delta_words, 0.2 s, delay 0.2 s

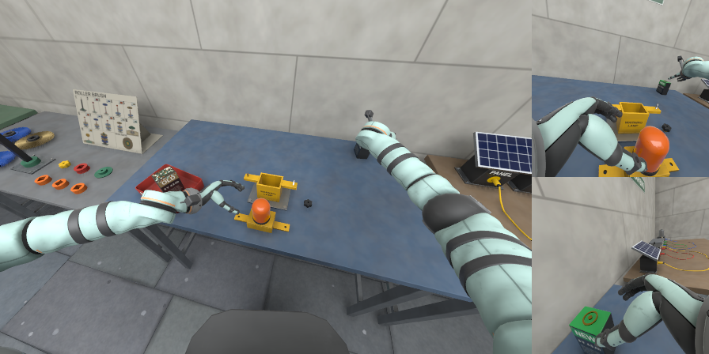R 442 411 597, 11 60 79, 99 0 -13, 67, tips 13 -1 105, 18 79 105, 4 79 105. L -83 424 307, 82 57 -5, -6 0 -100, 72, tips 13 3 104, 18 -82 106, 3 -82 105. Base. Camera 1391, 0 73 68, 100 0 0

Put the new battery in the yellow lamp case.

R right 0 open 1t500500500i500500500m500500500 L right 4 near 2 cw 1 open 1i500500500m500499501 B500500500
